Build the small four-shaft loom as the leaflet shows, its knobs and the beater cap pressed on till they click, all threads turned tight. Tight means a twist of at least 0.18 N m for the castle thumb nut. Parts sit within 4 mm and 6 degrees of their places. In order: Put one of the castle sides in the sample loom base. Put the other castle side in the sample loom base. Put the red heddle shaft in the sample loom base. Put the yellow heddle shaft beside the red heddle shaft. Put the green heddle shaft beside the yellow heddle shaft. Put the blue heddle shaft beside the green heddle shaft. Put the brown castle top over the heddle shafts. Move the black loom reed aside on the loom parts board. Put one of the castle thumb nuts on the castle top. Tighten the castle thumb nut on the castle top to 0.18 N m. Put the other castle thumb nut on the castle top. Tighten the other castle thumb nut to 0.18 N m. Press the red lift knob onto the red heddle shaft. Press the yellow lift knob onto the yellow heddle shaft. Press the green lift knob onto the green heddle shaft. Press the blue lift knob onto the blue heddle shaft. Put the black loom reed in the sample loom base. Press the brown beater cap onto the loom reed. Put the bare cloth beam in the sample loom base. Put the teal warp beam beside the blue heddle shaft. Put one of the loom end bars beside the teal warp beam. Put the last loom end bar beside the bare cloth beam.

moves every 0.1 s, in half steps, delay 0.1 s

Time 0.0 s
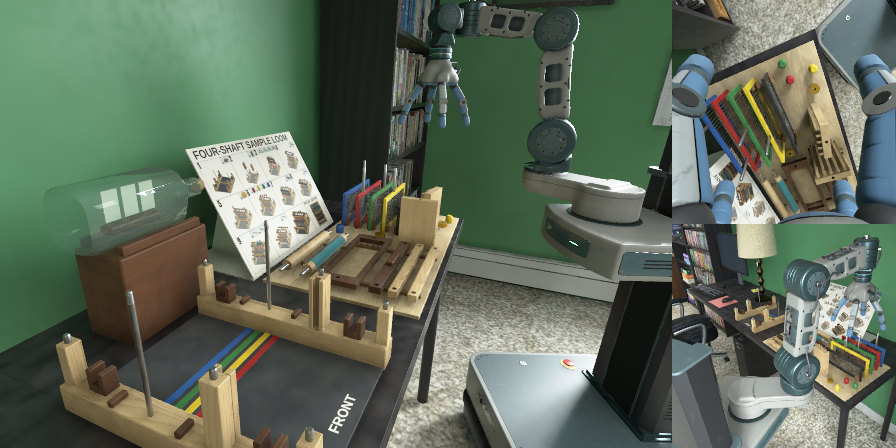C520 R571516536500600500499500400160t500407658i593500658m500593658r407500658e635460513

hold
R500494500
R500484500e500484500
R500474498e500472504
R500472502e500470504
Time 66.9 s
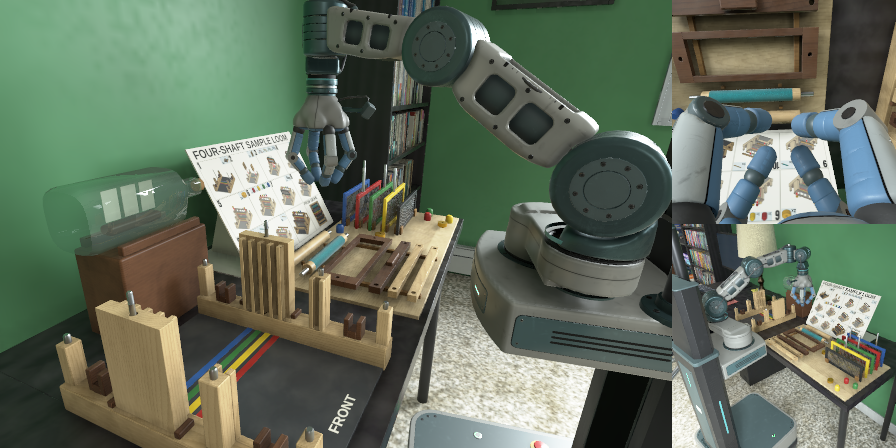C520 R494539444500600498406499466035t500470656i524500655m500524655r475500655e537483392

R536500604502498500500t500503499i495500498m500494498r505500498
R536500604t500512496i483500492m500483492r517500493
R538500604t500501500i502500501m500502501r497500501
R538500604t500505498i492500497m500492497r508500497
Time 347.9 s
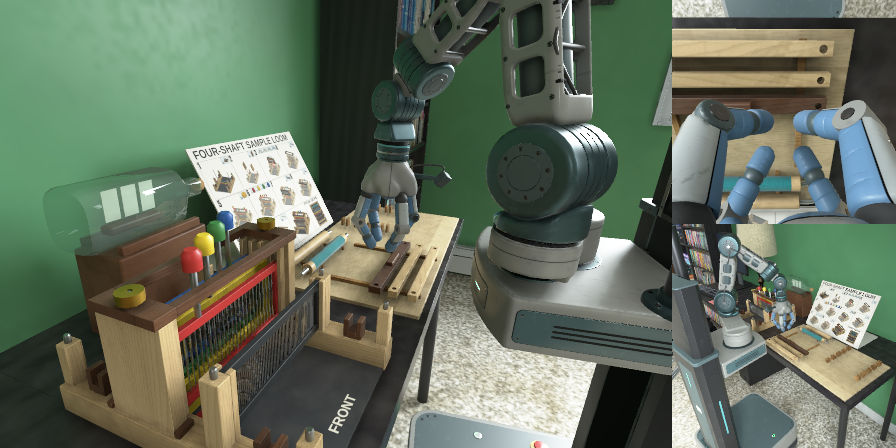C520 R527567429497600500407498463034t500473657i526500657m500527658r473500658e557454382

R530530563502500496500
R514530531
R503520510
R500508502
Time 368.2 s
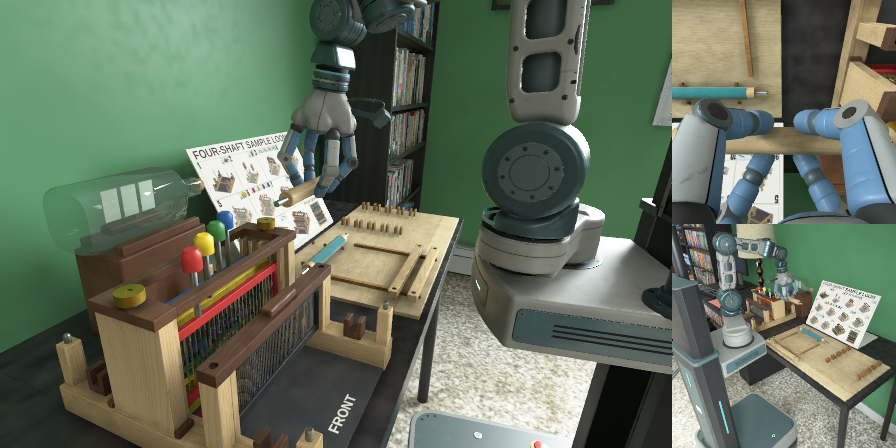C520 R492536412485599506408488462033t500474656i526500656m500526657r474500656e559452373

R519514385503500510500
R517512385503500508500
R517512385503500508500
R517512385503500510500
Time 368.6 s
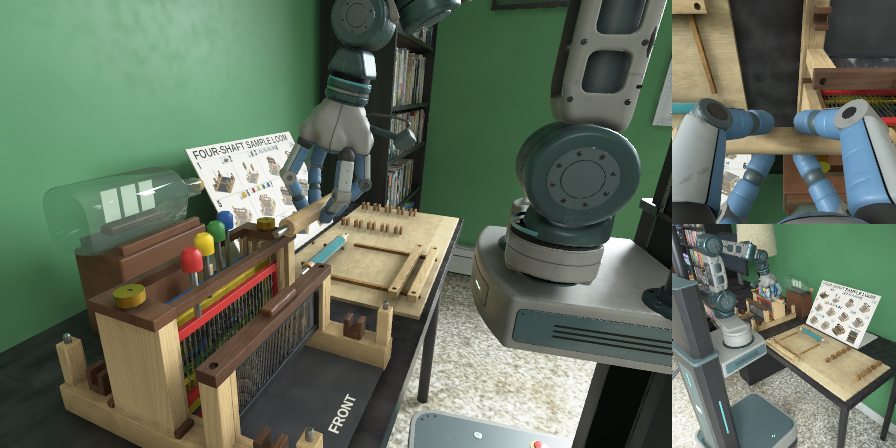C520 R495539388478597509409483462033t500474656i526500656m500526657r474500656e573452363

R519514387503498510500e546502481
R517516391503498510500
R516520395503500510500
R511530406503500510500
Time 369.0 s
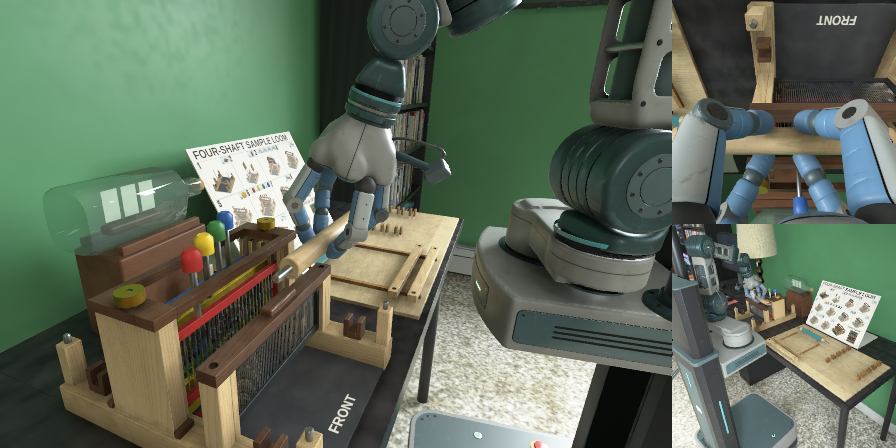C520 R499543364471595512410478461033t500474656i526500656m500526657r474500656e583452359

R509540420503500510500
R505544439503500508500
R503544457
R500500500500500500500
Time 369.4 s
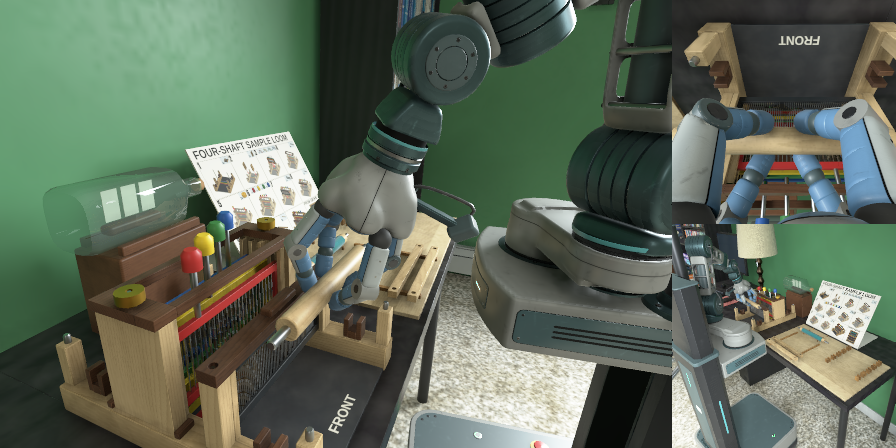C520 R500551348466593515412474461033t500474656i526500656m500526657r474500656e581453356

R500480516
hold
hold
hold
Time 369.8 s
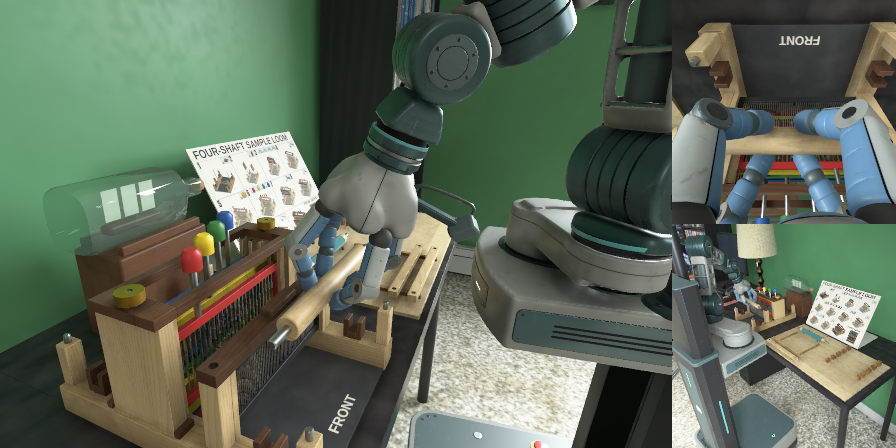C520 R500550349466593515412474461033t500474656i526500656m500526657r474500656e581453356

hold
R498498502 B499500500
R492500501 B497500500
R488500503 B494500500
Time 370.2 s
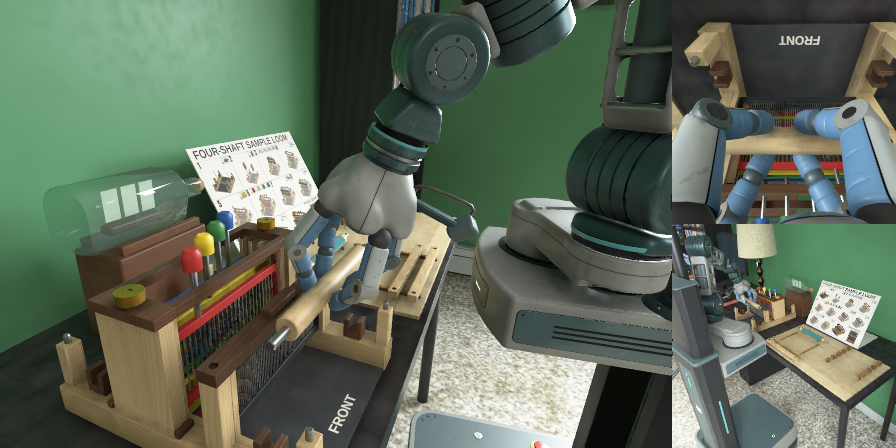C520 R500550350466593515412474461033t500474656i526500656m500526657r474500656e581453356

R482498504 B492500500
R480498504 B490500500
R477500507 B488500500
R473500507 B486500500
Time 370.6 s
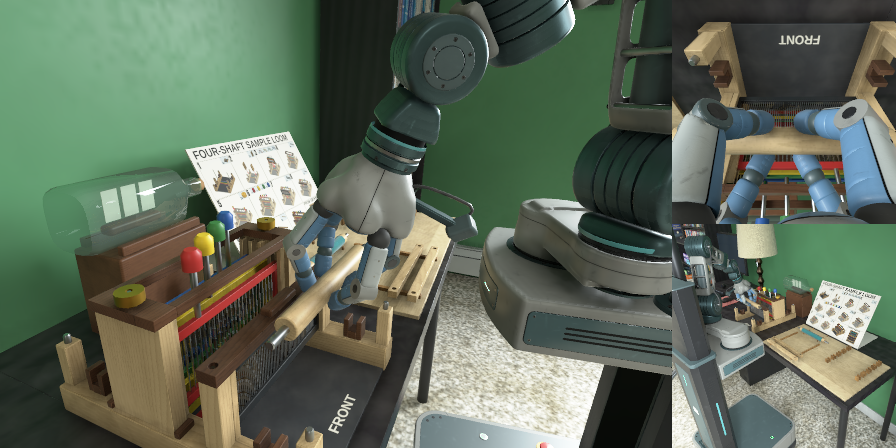C520 R500550350466593515412474461033t500474656i526500656m500526657r474500656e582453355

R473498507t500530483m500453462 B486500500
R473498507 B486500500
R473500507 B487500500
R476500505 B488500500
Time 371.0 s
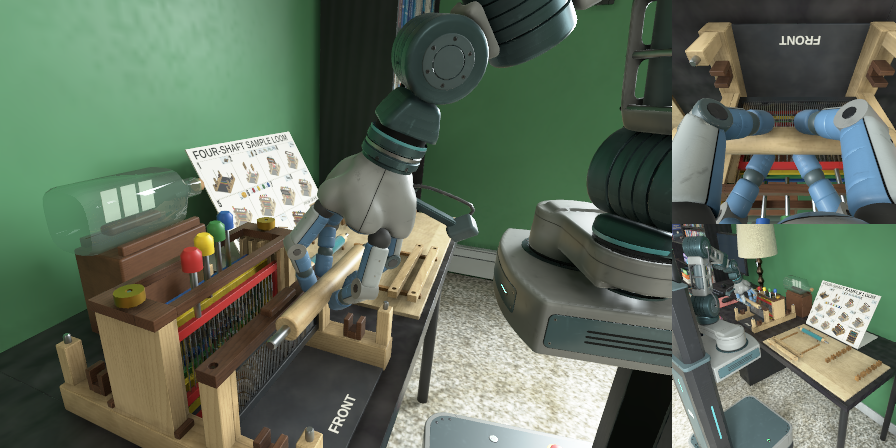C520 R500550350466593515411474461033t500474656i526500656m500526656r474500656e583453353

R478498505 B490500500
R484498504 B492500500
R488498503 B494500500
hold
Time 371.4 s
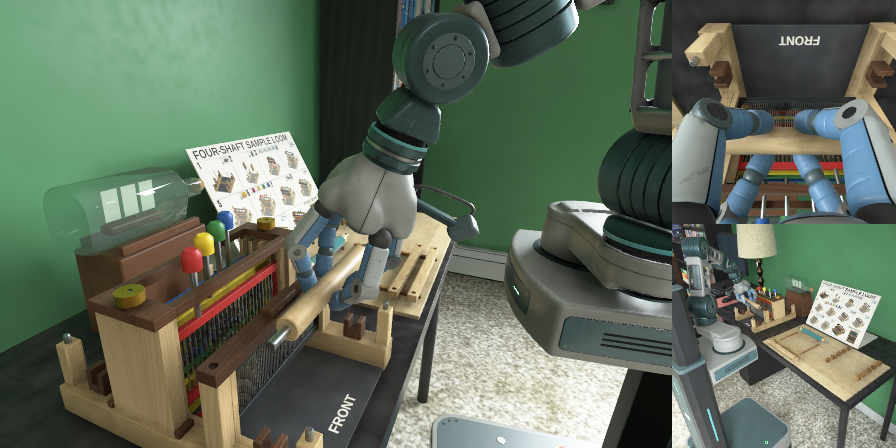C520 R500550350466593515412474461033t500474656i526500656m500526656r474500656e583454352

hold
hold
hold
R502500496
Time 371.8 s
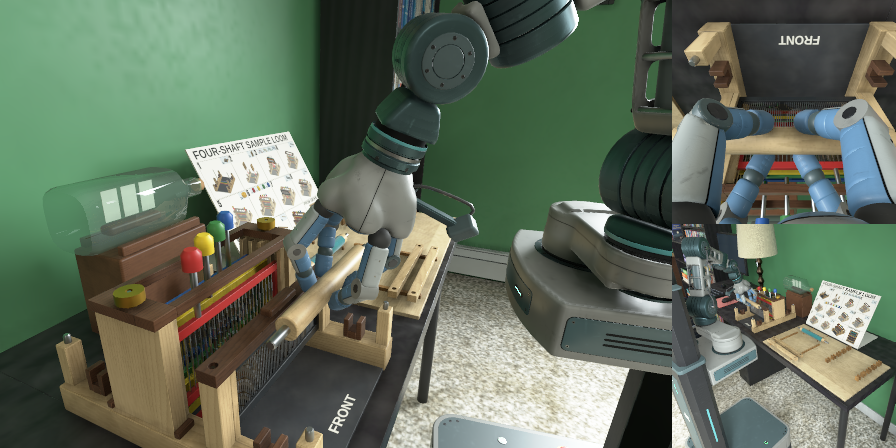C520 R500550350466593515412474461033t500474656i526500656m500526656r474500656e583454352

R501506488
R499526476
R498546468
R497556474500498500500i453499463r547499463
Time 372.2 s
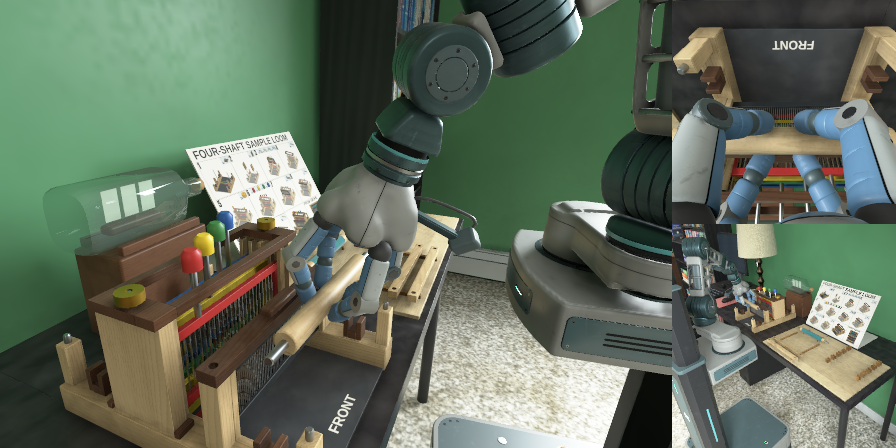C520 R500554346466593515412474461033t500474656i526500656m500526656r474500656e582454351

R494556487
R494556497500500502500
R492554501
R494544503
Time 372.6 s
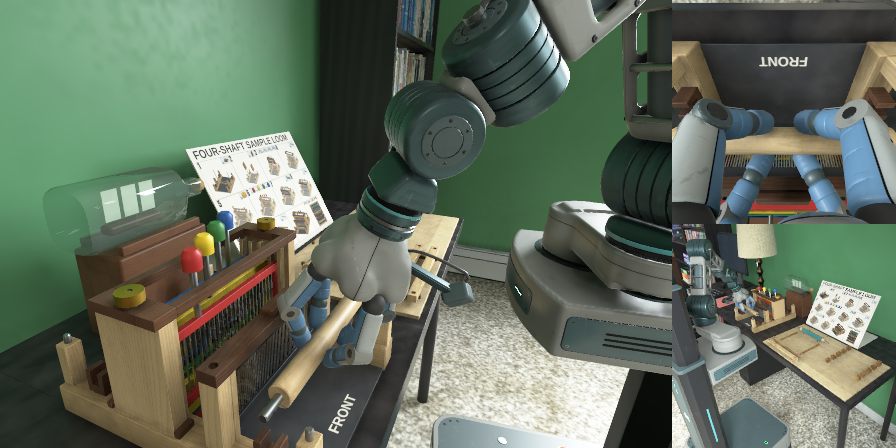C520 R498566343466593515412474461033t500474656i526500656m500526656r474500656e574457347

R496530502
R500516502
hold
hold
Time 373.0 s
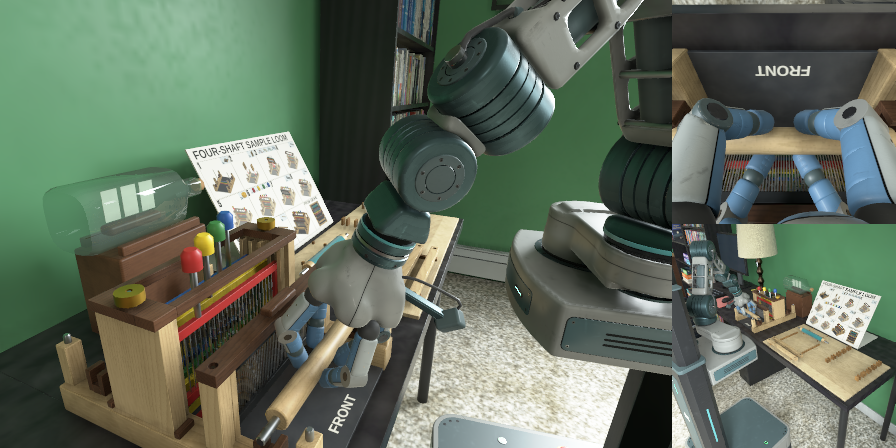C520 R498572344465593515412473461033t500474656i526500656m500526656r474500656e569460346

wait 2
R500500500
R500506500i453499463m500452461r547499463
R500510500
R500510500
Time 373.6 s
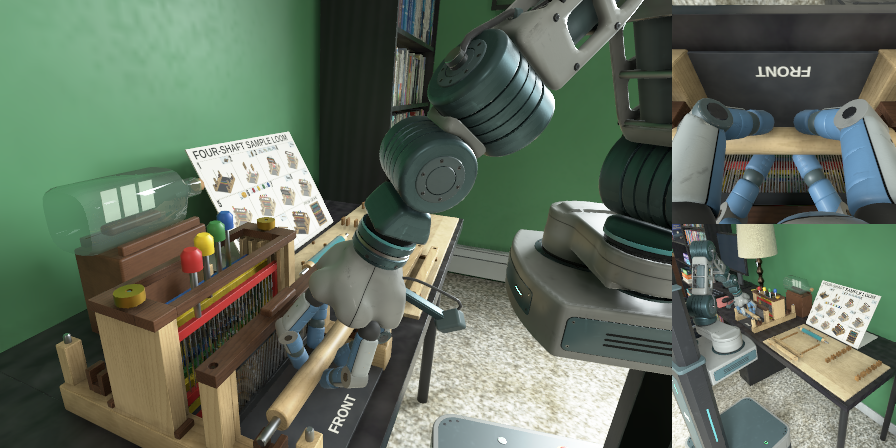C520 R498572344465593515412473461033t500474656i526500656m500526656r474500656e568460346

R500510500
R502510500
R502512500
R500512500500498500500
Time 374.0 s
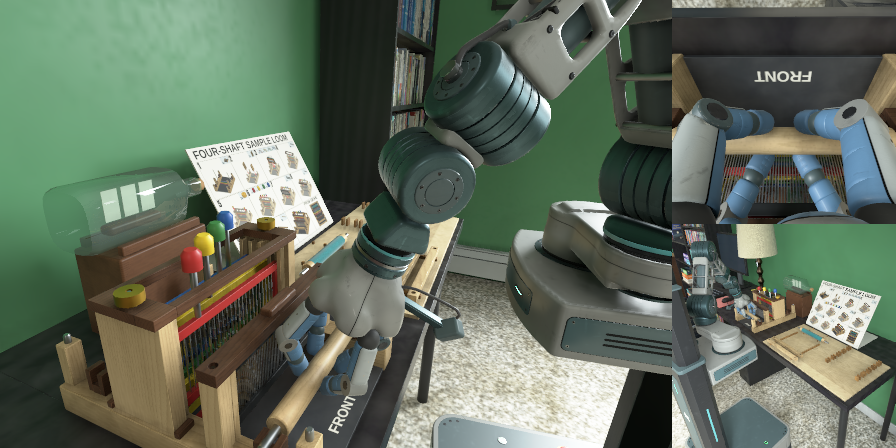C520 R498575344465593515412473461033t500474656i526500656m500526656r474500656e567461345

R500510500
R500510500
R500508500
hold
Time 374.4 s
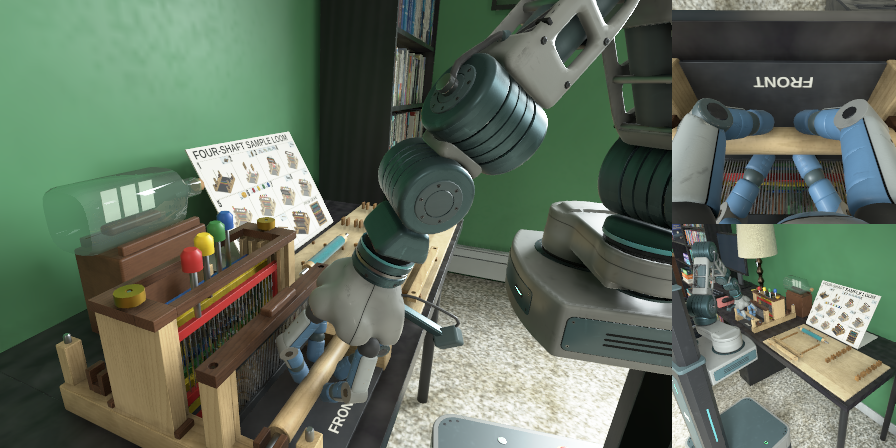C520 R498577344465593515412473460033t500474656i526500656m500526656r474500656e565462344

hold
R504498500
R510496497
R517498492
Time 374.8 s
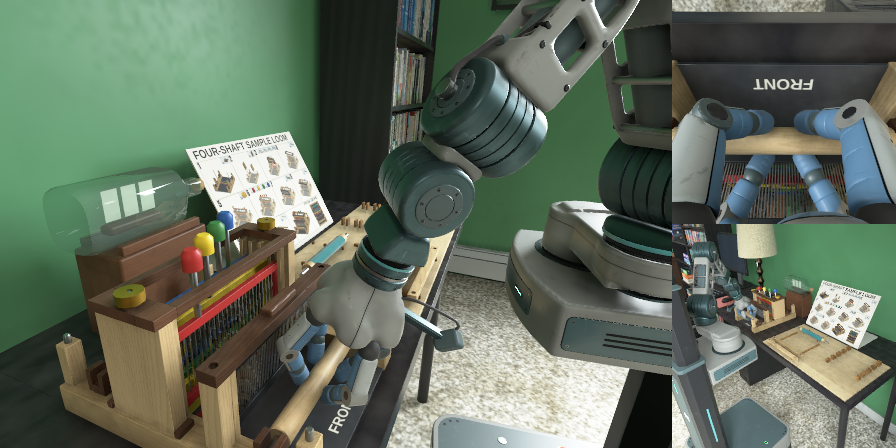C520 R498578344465593515412473461034t500474656i526500656m500526656r474500656e565462344

R525500489
R535500486t500529484i453499463m500452460r547499463
R546500481t500532481m500453464r547500464
R552500478
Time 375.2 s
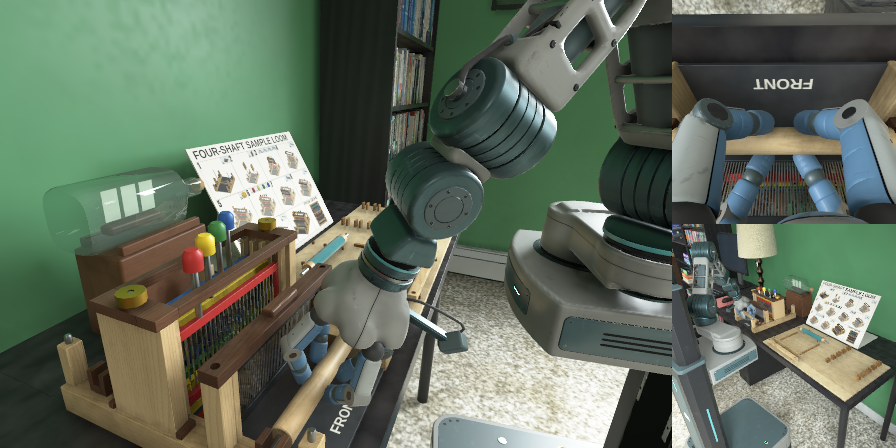C520 R499577343464592515412472461033t500474655i526500656m500527657r473500656e567461344

R552500476
R548500476
R546500479
hold
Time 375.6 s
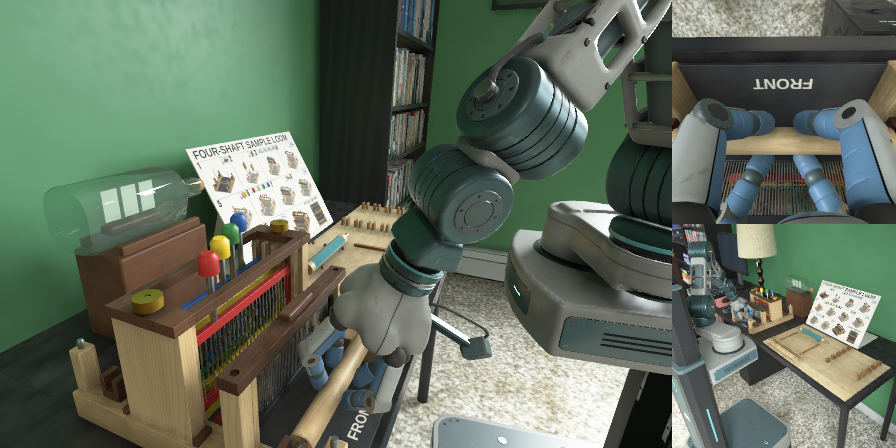C520 R505577341464592516412472461033t500475655i526500656m500527657r473500657e570461343

hold
hold
R511500495
R511500495
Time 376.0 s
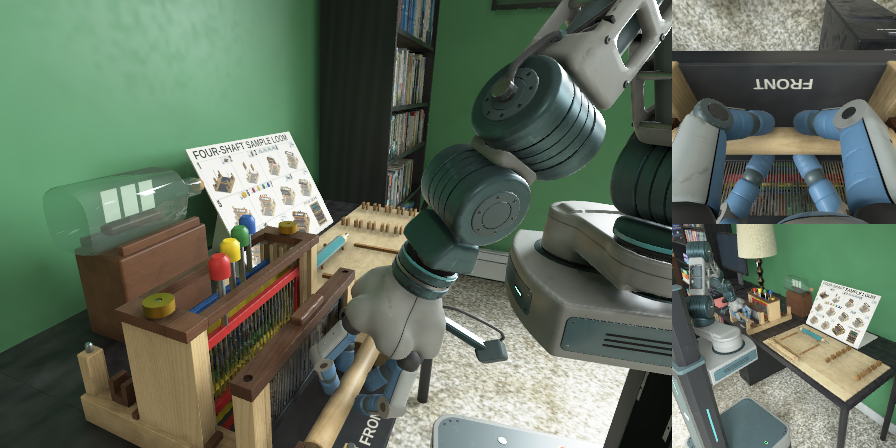C520 R507577340465592515412473461033t500475655i526500656m500527657r473500657e572460342

hold
hold
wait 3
R502500498
R496500500t500524486i462500475m500462475r539500475
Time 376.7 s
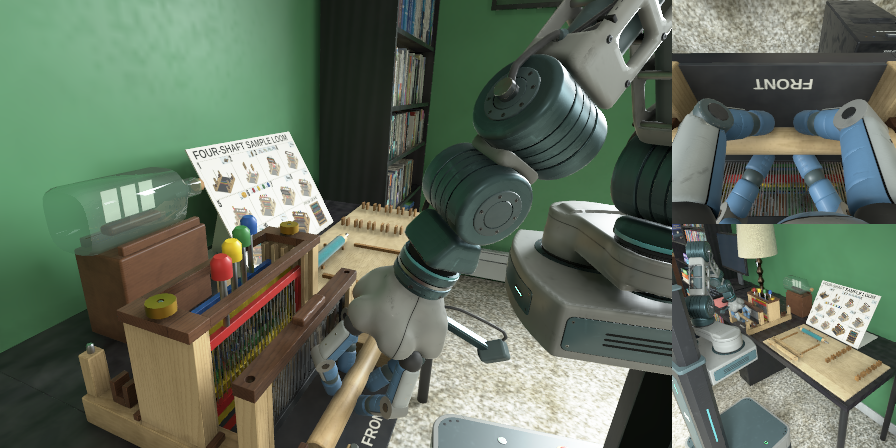C520 R508577340465592515412473461033t500475655i526500656m500527657r473500657e572460342

R496498502t500509496i486500494m500486494r514500494
Rt500499500i501500500m500501500r499500500
Rt500497500i503500500m500503500r497500500
Rt500496500i504500500m500505500r495500500
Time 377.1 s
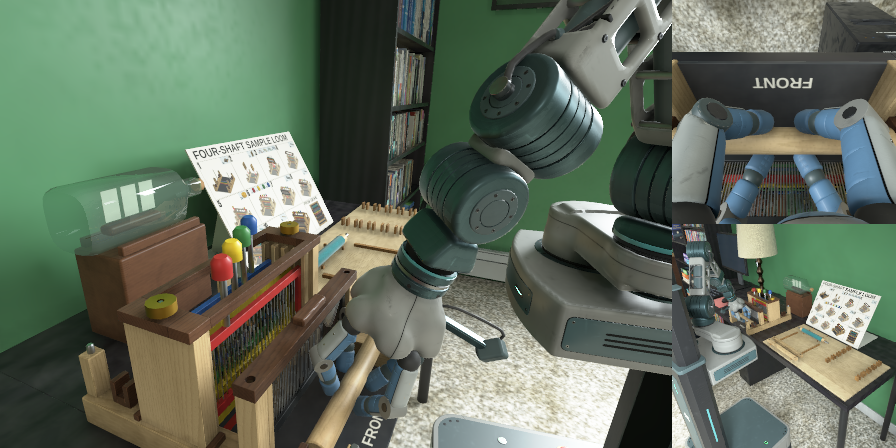C520 R507577340465593515412473460036t500473656i527500657m500528657r472500657e572460343

Rt500490501i510500500m500509500r491500500
Rt500489501i511500500m500510500r490500500
Rt500491501m500506500r494500500
Rt500498501i503500500m500502500r498500500
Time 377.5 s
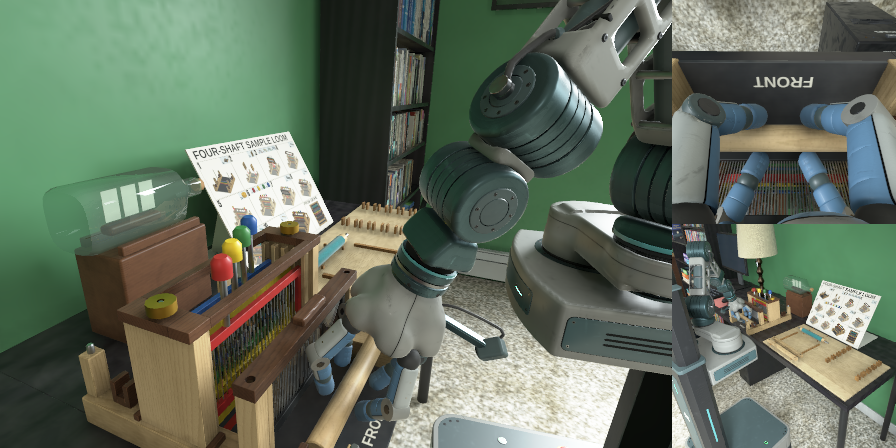C520 R507577340465593515412473460054t500463657i536500657m500537657r463500657e572460343

R500500500
Ri499500500
hold
R500496500
R506484497
R512468497500500498500t500502500i497500500m500498500r502500500
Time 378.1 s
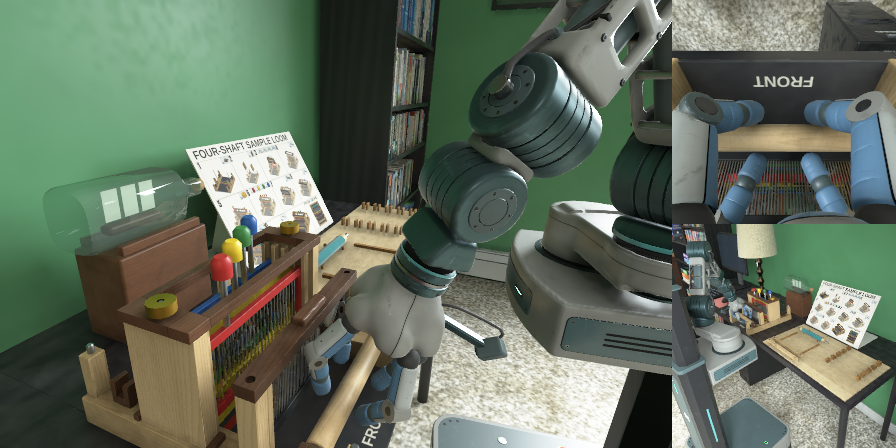C520 R507577340465593515412473460058t500461658i539500657m500539657r461500657e572460343

R514448496497500490500t500508498i489500497m500488497r511500497
R512436501492500483500t500504500i497500500m500496500r504500500
R505432511489502475500t500507498i491500498m500491498r509500498
R503432522488500469500t500516494i477500491m500477491r523500491
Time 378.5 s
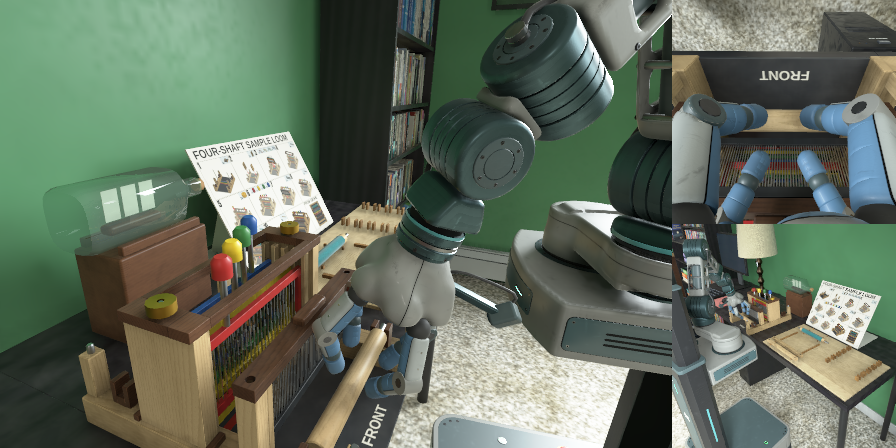C520 R510567339471595512411478461046t500467657i533500656m500532656r467500656e579456347

R500428530488500469500t500499500i502500501m500502501r498500501e500494530
R498424534489500473500t500494502i508500503r492500503e499496524
R498424534492496483500t500490504
R494432539497490492500m500507502
